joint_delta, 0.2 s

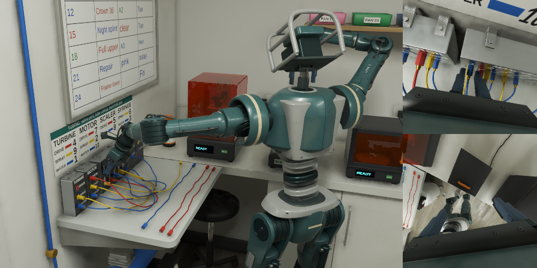R joints -12 133 44 109 139 -96 44, 334 -249 427, 0 0 -100, 0 -100 0, 110. L joints 33 91 -50 95 60 -57 65, 424 617 103, 34 38 -86, 74 -67 0, 22. Torso joints 500. Base. Camera -1064 913 773, 85 -41 -33, -42 -91 2

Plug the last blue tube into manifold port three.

L500551500578500463589500 B500500500
